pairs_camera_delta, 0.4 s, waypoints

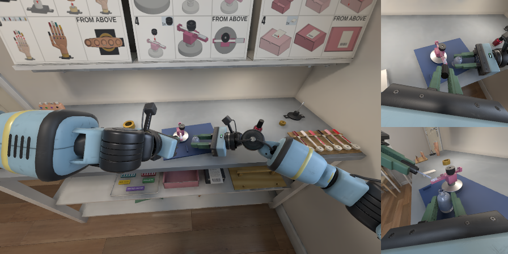R 20 57 529, -92 5 38, 26 -66 70, 32. L -60 41 441, 31 1 95, 91 28 -30, 16. Base. Head -1 43. Camera 1214, 0 -73 -68

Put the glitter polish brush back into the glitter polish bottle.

R: position x=+1 y=+5 z=+3 rotation rx=-0.5 ry=+0.8 rz=-1.1 grip=-11 | L: position x=-1 y=-3 z=+10 rotation rx=-0.4 ry=+0.0 rz=-0.1 grip=-8 | base forward=-1 left=+0 turn_left=+0.0 | head pan=-0.1 tilt=-0.2
